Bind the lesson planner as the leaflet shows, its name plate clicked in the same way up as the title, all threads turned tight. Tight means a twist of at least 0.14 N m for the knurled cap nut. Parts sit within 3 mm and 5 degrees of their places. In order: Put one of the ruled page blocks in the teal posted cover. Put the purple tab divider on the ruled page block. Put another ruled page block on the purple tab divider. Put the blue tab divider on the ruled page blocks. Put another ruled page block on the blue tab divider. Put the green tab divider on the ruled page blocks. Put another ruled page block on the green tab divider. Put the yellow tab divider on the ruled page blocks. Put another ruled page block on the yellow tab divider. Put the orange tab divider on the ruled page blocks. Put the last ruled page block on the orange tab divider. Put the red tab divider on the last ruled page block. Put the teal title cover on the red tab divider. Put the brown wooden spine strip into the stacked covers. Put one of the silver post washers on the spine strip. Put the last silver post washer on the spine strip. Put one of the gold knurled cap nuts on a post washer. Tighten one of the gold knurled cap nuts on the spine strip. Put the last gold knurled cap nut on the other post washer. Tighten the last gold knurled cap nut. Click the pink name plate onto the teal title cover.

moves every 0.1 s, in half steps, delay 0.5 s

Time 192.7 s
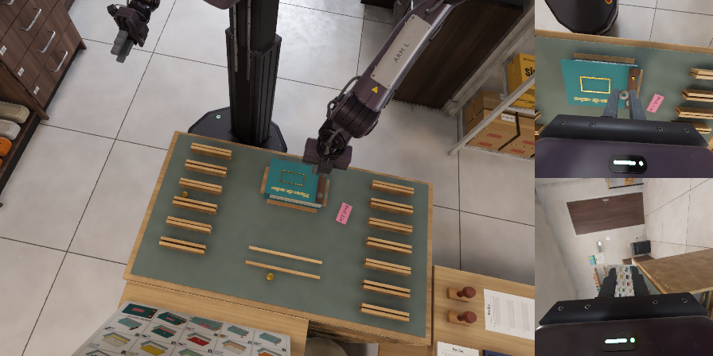C566 R407706435472514405509599512026e435643557 L552720357500600500598500481016e590607400

hold
hold
L498498502
L496498502
hold
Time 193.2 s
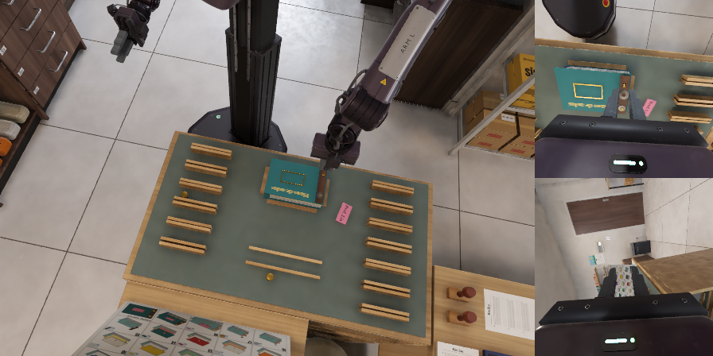C566 R407706435472514405509599512026e435643557 L556720359500600500598500481016e591605406

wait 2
L500514500
L500528500
L500534500
L500534500
L500526500
L500516500e500512494
